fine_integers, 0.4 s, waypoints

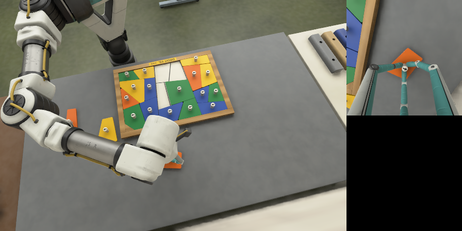R 690 -124 22, 0 0 -100, 84 -54 0, 10, tips 0 -10 199, 11 6 199, -10 5 199. Base. Camera 807 -151 700, -33 19 -92, 58 82 -4
68973,-12374,2248,27515,15091,38,1019,0,-1032,19885,1132,631,19919,-976,550,19941,0,0,0

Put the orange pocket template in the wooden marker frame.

68959,-12366,5412,27512,15096,39,0,0,-691,19840,596,349,19767,-375,223,19780,1,-4,-2
